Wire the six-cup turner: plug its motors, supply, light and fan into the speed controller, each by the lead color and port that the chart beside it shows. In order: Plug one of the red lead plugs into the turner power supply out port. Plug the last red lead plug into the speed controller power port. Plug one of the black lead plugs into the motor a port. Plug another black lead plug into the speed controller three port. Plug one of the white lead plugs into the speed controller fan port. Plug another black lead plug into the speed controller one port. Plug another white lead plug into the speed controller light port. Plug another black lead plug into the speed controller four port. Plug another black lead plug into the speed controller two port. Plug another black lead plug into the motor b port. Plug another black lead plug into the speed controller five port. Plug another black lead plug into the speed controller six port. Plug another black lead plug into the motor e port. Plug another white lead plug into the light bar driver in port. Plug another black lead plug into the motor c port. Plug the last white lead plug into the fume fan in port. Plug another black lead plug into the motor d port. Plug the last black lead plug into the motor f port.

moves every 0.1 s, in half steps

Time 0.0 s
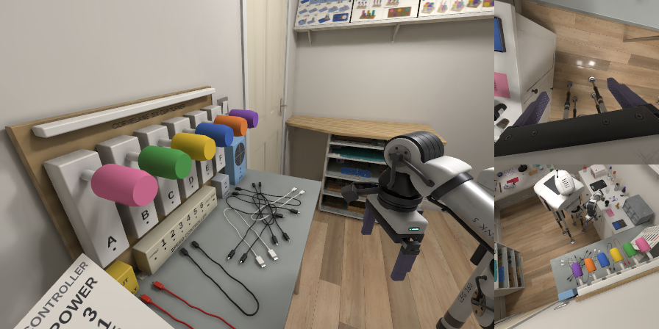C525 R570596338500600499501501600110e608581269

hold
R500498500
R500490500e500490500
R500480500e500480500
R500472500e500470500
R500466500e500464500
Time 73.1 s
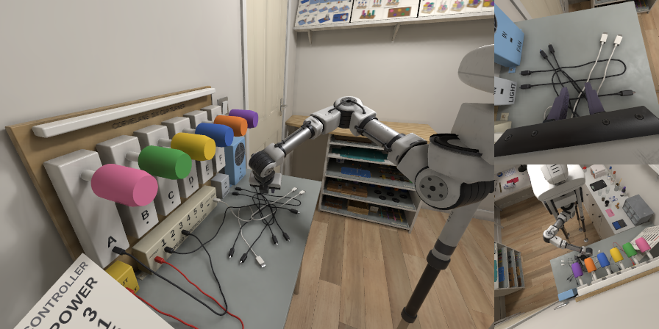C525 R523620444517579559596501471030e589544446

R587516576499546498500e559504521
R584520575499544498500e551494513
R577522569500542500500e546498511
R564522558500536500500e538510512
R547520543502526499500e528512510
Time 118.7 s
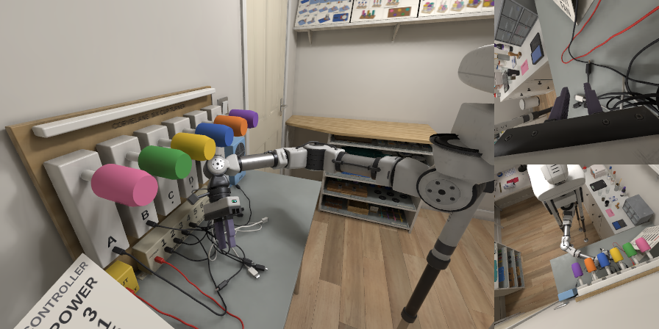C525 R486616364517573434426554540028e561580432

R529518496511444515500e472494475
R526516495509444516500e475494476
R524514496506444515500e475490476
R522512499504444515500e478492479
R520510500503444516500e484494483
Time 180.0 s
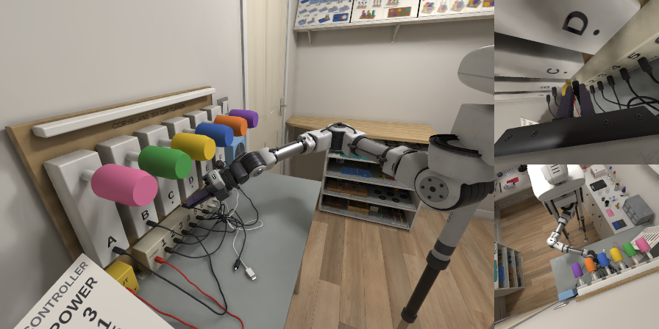C525 R453599392414544473524580555012e584567448

R476480489499498498500
R476486495
R480492500e483480490
R483496505e488482492
R483498507e489492494
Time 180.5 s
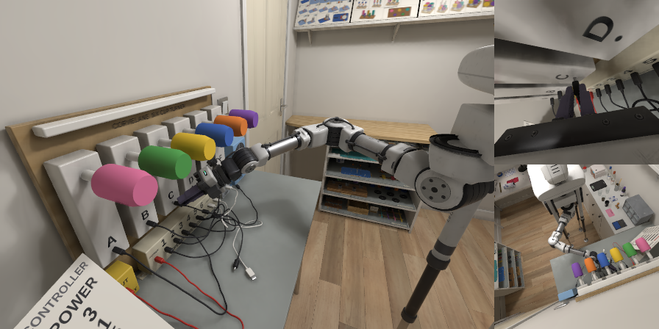C525 R448597391415545472524580555012e579561445

R480498509
R478500509
R478500509
R480500509
hold
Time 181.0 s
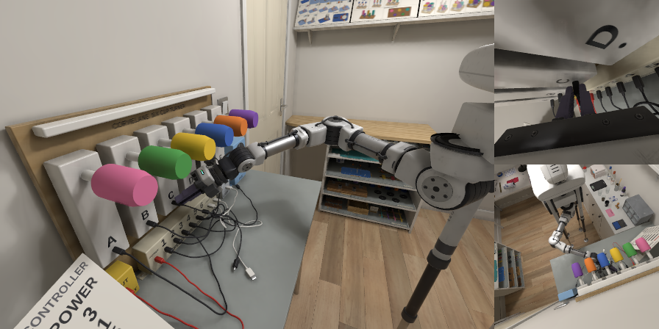C525 R447597392416546471525580555012e578560444

hold
R491500504
R500502500
R502502499
hold
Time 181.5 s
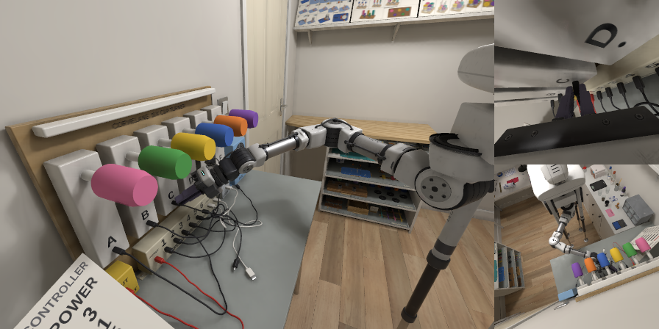C525 R447597392415545472524580555012e578562445

hold
hold
hold
R500500500500500500513
R498500501
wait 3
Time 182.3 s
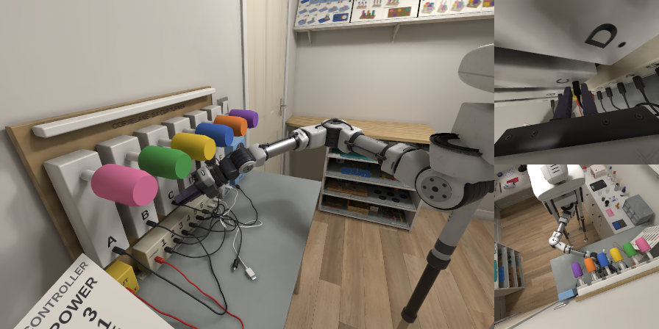C525 R446597392415545472524580555024e578562445

hold
R500500500
hold
hold
R515498504500498500500e513488505
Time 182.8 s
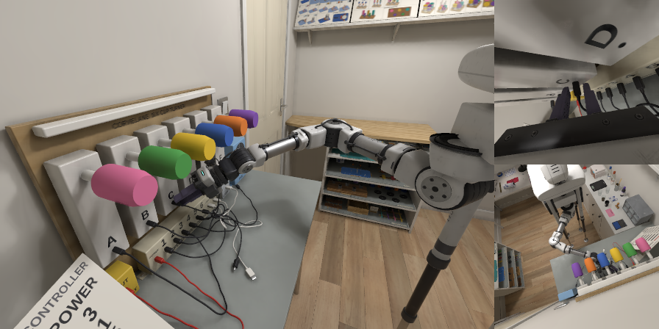C525 R446597392415545472524580555025e578562445

R532494508e530486513
R549492514499496498500e545478518
R561492511502494495506e551466517
R572498502511488489500e550440509
R578500488522480484500e541424500
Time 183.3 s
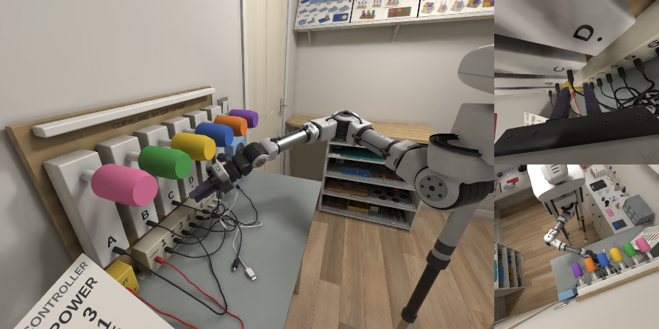C525 R460596394418549469524577559025e589554448

R582506478530474478500e534426494
R583512471535468476500
R573516467536462478500
R560520468532456482500
R549524468526452485500
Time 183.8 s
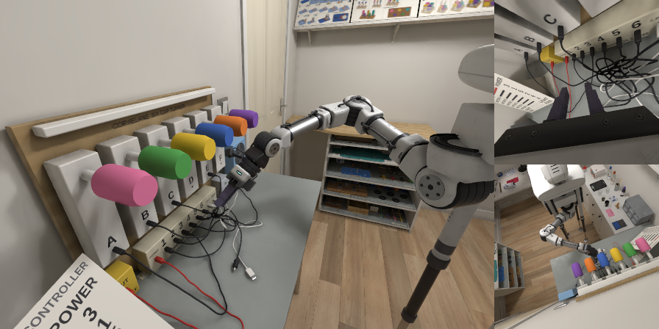C525 R478598388436569467516555582031e595544448

R541526469524450485500e483520501
R538526466526450489500
R537526469525448492500
R539526468525448493500
R538526471524448496500e475504491
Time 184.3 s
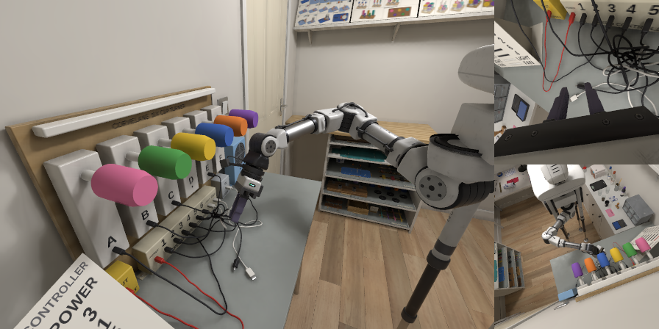C525 R489605380461583460480534592031e589549448

R535526470523448499500
R532526473523448499500
R525528476520446502500
R517530480516446502500e473516492
R514532481514446503500e469516489
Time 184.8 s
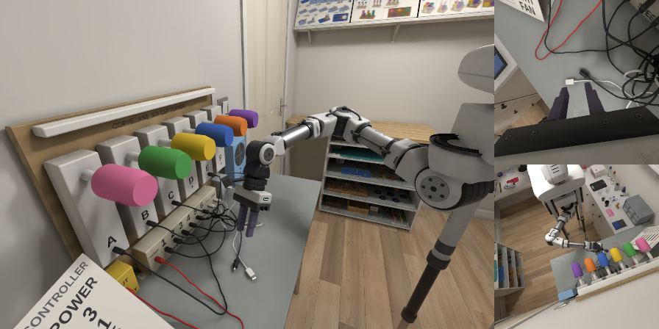C525 R498613372481591464434515574031e582552445

R513530484514444503500e469520489
R513530484513444505500e468522487
R511530485511444506500e474520489
R507530486509444507500e474524489
R503530488505444507500e474530489
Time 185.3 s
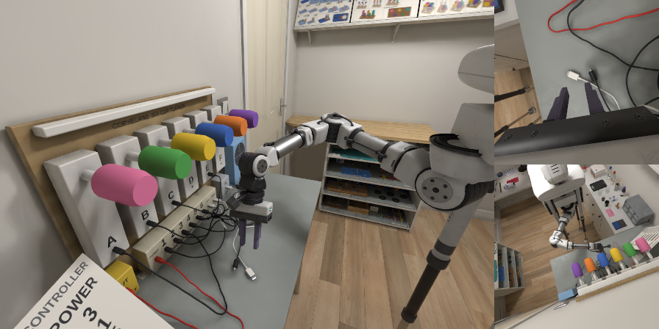C525 R501621368494594468406505533031e575558442

R499530492501444506500e473534488
R495528493498442505500e476538489
R492528497495442504500e475540487
R491526495494446502500e471538482
R492522497494454501500e472528481
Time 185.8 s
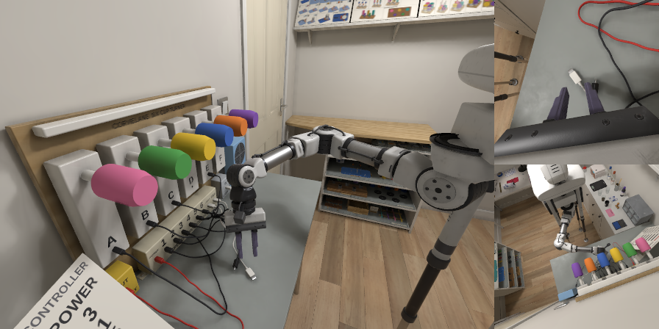C525 R499628367508594465402501481031e568567439

R494516496496464500500
R497510499498480501500
hold
hold
hold
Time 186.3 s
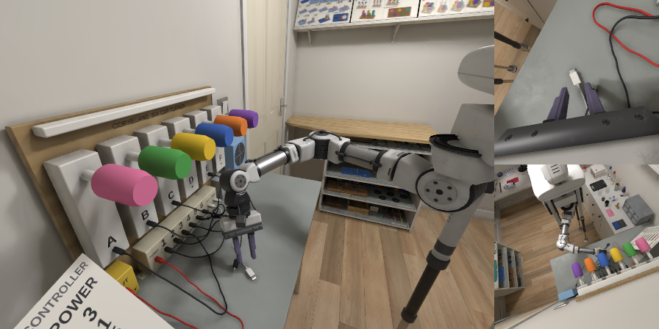C525 R499631366513593465406500465031e565570437

R503510492496500500500
R507522486493500499500
R508530483492500497500
R508530483
R505526487
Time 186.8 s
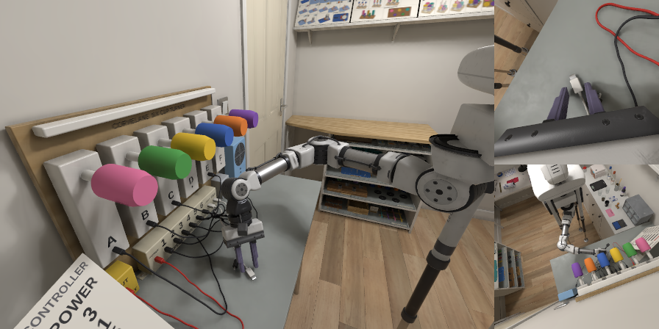C525 R500637363515591461406500465031e565575437

R502520490e497502497
R502510495
hold
hold
R500502500500500500469
hold
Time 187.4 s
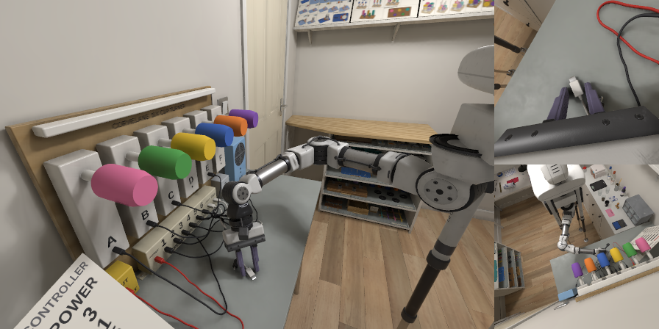C525 R501638362515591461406500465030e565576436

hold
hold
hold
hold
hold
hold
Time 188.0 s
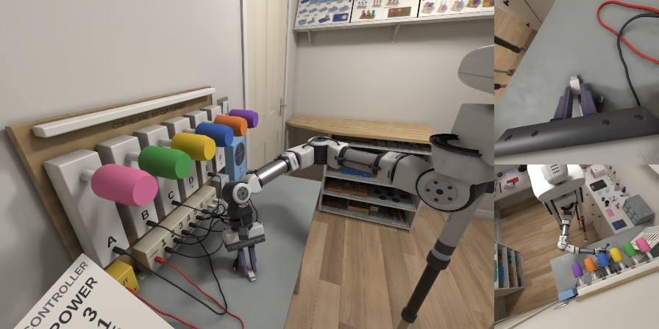C525 R501638362515591461406500465015e565576436

R515494504500510500500
R531484511503522501500
R550472526505536502500
R564470542506546499500e588462554
R569474560504552500500e605460553
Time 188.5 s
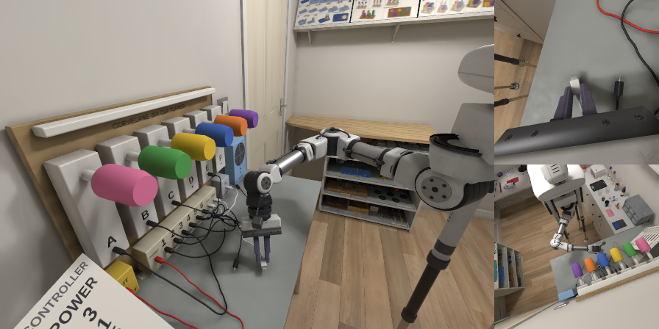C525 R512633369502593462400500493015e578570445

R568480573504554500500e622462550
R563486586504556498500e623468539
R555488594501556497500e623474528
R547486600501556497500e624476521
R541486602500558500500e621474509
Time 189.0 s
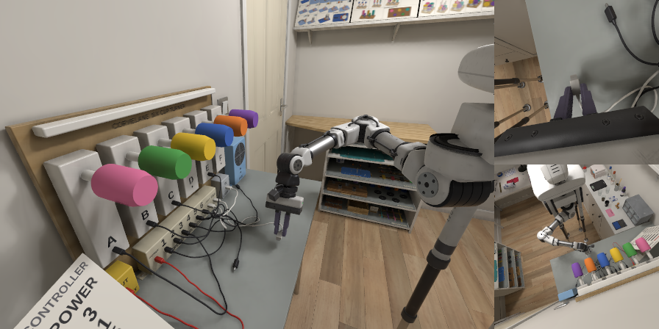C525 R527629392484593468410500544015e611562455

R538486603500558500500
R534484605500558500500
R529484609498558501500e597482489
R526486611498558501500e585482485
R520486613499558503500e571484483
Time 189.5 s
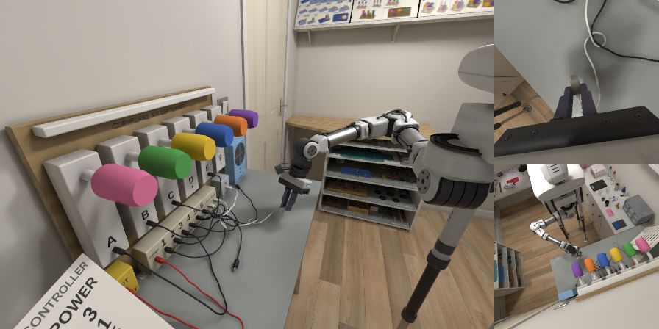C525 R535625421469593479445501584015e638557453

R512486615499556503500e556488485
R502486617500552504500e538490488
R493488616500550504500e517492493
R484490616500548504500e506494498
R477492614500546504500e490494502
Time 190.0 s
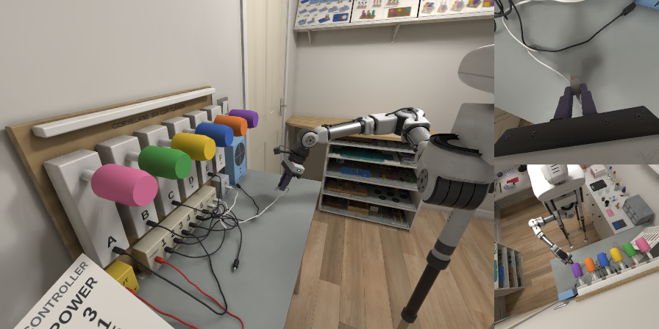C525 R533622451459591495489501599015e647555450

R472494612501542502500e473496507
R467496612501540502500e461498510
R462500610503538501500e453500512
R457500608503536501500e440502513
R451500604502530499500e431506512
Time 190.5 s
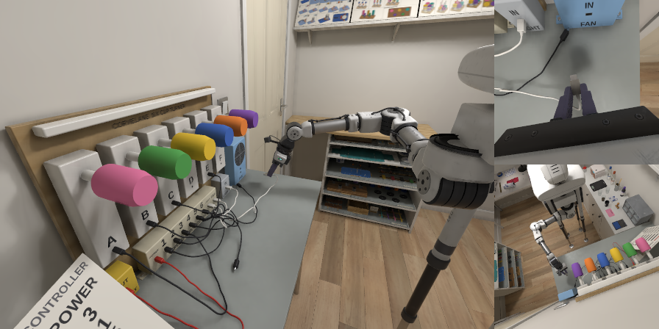C525 R524621480459591509524501597016e636555453

R447502601502526499500e422510512
R442504594500522500500e419518509
R442504588501518502500e415520506
R450506571503512501500
R461504551503506501500
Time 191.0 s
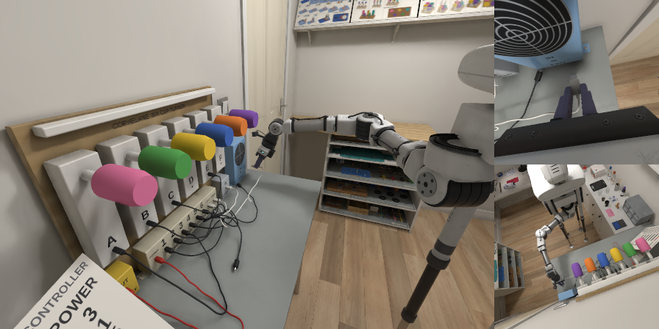C525 R510622503461591516539501592016e615560455

R479502527502502499500
hold
R498500501
hold
hold
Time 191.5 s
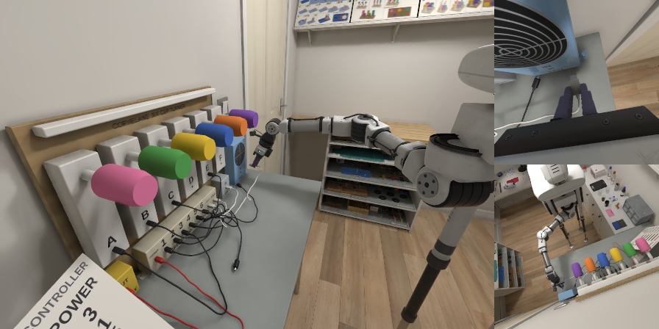C525 R508623505462591516540500592016e611561455

hold
hold
hold
hold
hold
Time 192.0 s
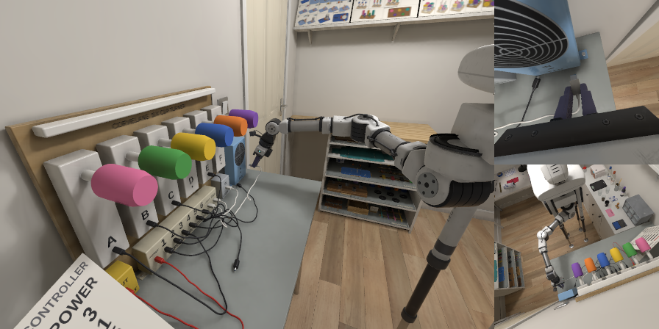C525 R508623505462591516539500592016e611561455

R493502490
R487504480
R478508470499502498500
R474510465498500496500
R472514466498500496500
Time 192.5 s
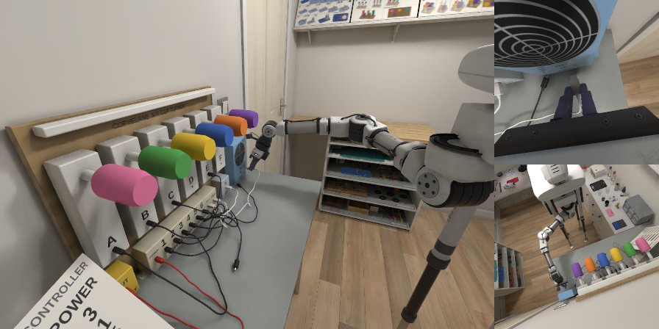C525 R503624498463592516540500592016e608561454

R476518473e477496497
R478520485e481502497
R479516496
R482512503
R483508507
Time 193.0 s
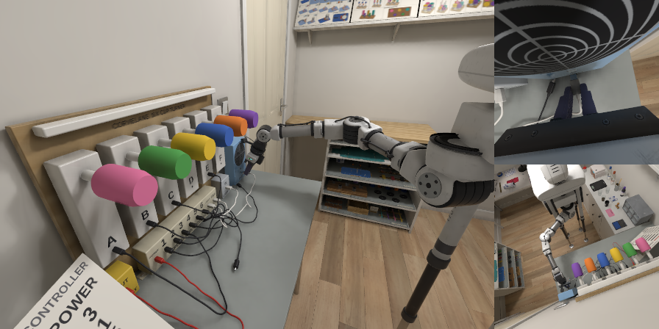C525 R498629496464592516540500592016e603563454

R483504507
R485500506
R483500507
R480502509
R479502507
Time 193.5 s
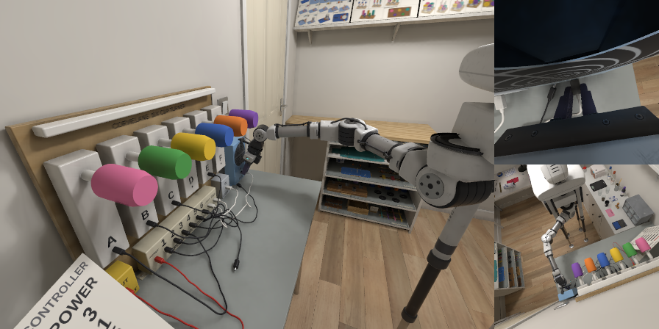C525 R495629498465592515540500592016e598564453

R481502506
hold
hold
R493502503
R502502499
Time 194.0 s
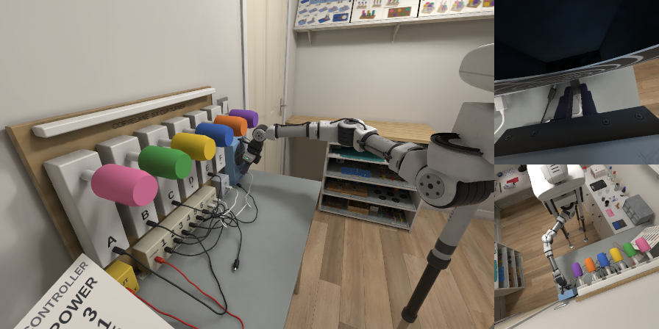C525 R495629498465592515540500592016e597565452

R504502498
hold
hold
R499500498499500498513
R498500501
hold
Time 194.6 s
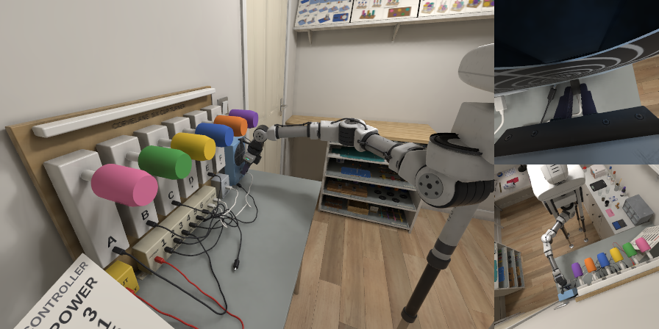C525 R495629497464592516540500591016e598565453

hold
hold
hold
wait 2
R506488498503500507500e526488504
R511476495507502517500e550478509
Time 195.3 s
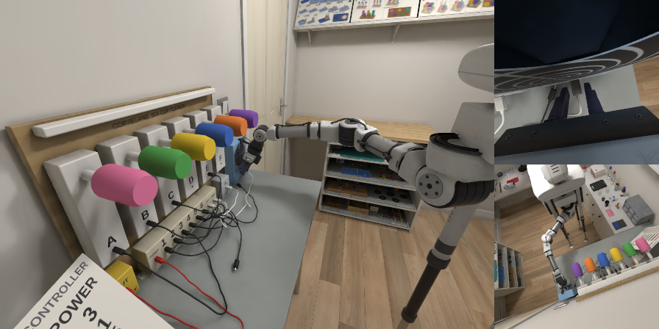C525 R495628497462591517540500592029e600564453

R519468488512508523500e572474511
R518470475514514527497e575470507
R511484459513524525500
R502502445512534523500
R488524437512538517500
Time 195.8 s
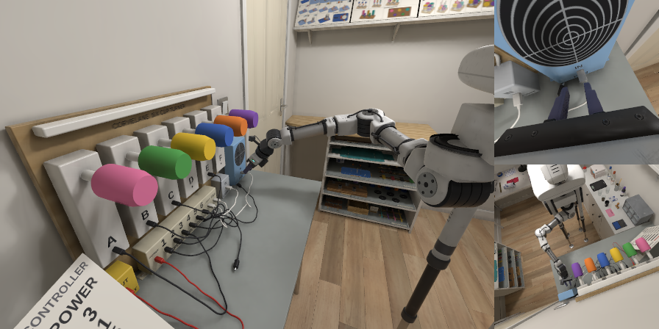C525 R498623491449580532553500585029e615555454

R477536440509540511500
R471536454505534507500
R476532469502526506500
R485518485501516502500
hold
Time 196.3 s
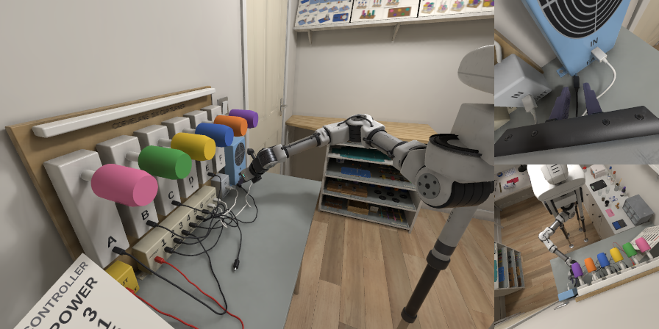C525 R493631478455573551575500566026e605561454

hold
hold
hold
R494510507503500503497
R490518513506502504497
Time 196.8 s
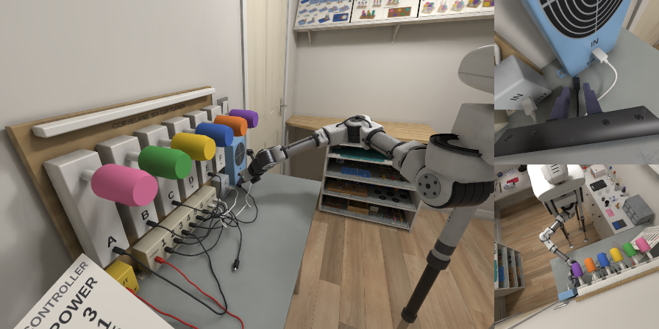C525 R492632479455572553576500565026e604562454

R486526517506502504500e487520499
R486524517504502505500e484516498
R488520514
R491514510
R494506507
